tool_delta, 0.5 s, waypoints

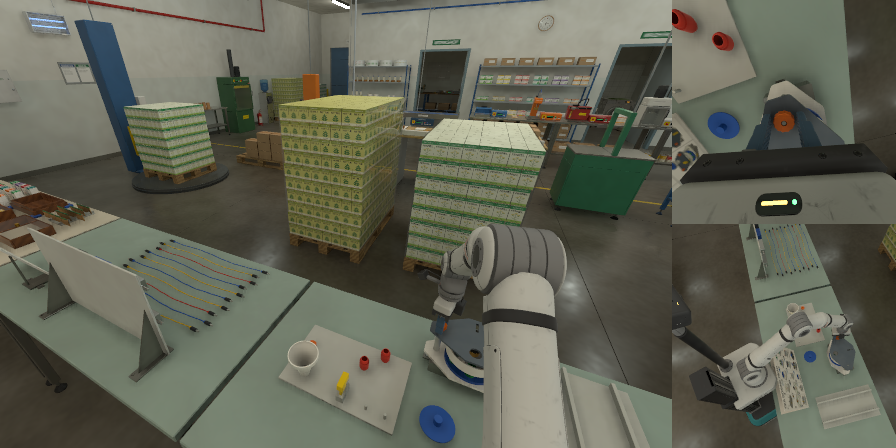R 322 680 611, 0 100 0, 63 0 78, 36. Base. Camera 838, 0 48 88, 100 0 0

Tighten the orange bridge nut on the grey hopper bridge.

R500500500501500375500 B499500500
